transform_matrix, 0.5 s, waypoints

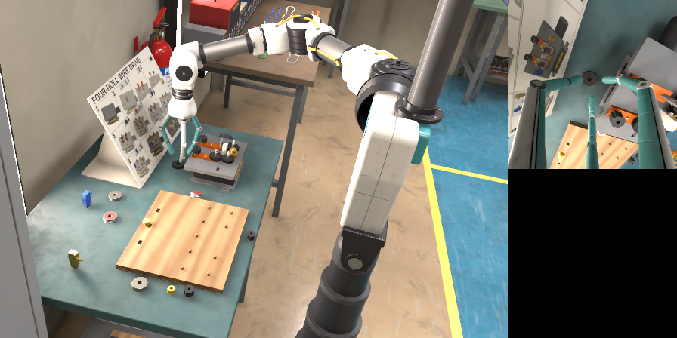R 574 -322 49, -1 -1 -100, -100 2 1, 46, tips 0 -29 200, 25 15 199, -26 14 200. Camera 86 878 918, 17 -80 -57, -95 -29 12
matrix: -0.023 -1.000 -0.010 0.574 -1.000 0.023 -0.010 -0.322 0.010 0.010 -1.000 0.049; gripper: 0.046; thumb: 0.000 -0.029 0.200; index: 0.025 0.015 0.199; middle: -0.026 0.014 0.200

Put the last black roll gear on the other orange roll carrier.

matrix: 0.099 -0.995 0.000 0.574 -0.995 -0.099 0.003 -0.324 -0.003 -0.001 -1.000 0.030; gripper: 0.045; index: 0.025 0.014 0.199
